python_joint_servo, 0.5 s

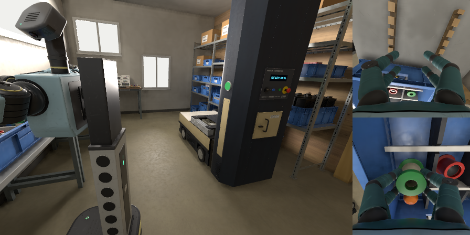R joints 114 52 -114 117 101 -80 48, 421 -188 914, 0 0 -100, 98 21 0, 33, tips 19 -24 130, 19 25 130, -19 25 131, -19 -26 130. L joints 112 68 -102 93 -81 99 48, 476 382 990, 0 0 -100, 92 39 0, 47, tips 19 32 131, 19 -32 131, -19 -31 131, -19 32 130. Torso joints 630. Base. Camera -350 679 1220, -11 -95 -30, -99 11 3
right.servo_j([1.986, 0.905, -1.984, 2.035, 1.762, -1.391, 0.844])
right.gripper.move(0.033)
right.move_thumb(0.019, -0.024, 0.130)
right.move_index(0.019, 0.025, 0.130)
right.move_middle(-0.019, 0.025, 0.131)
right.move_ring(-0.019, -0.026, 0.130)
left.servo_j([1.961, 1.193, -1.774, 1.625, -1.420, 1.724, 0.830])
left.gripper.move(0.047)
left.move_thumb(0.019, 0.032, 0.131)
left.move_index(0.019, -0.032, 0.131)
left.move_middle(-0.019, -0.031, 0.131)
left.move_ring(-0.019, 0.032, 0.130)
torso.move(0.630)
base.move(0.000, 0.000, 0.000)

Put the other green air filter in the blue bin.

right.servo_j([1.884, 0.889, -2.049, 2.033, 1.645, -1.278, 0.870])
right.gripper.move(0.018)
right.move_thumb(0.018, -0.006, 0.123)
right.move_index(0.019, -0.004, 0.118)
right.move_middle(-0.019, -0.005, 0.118)
right.move_ring(-0.019, 0.004, 0.118)
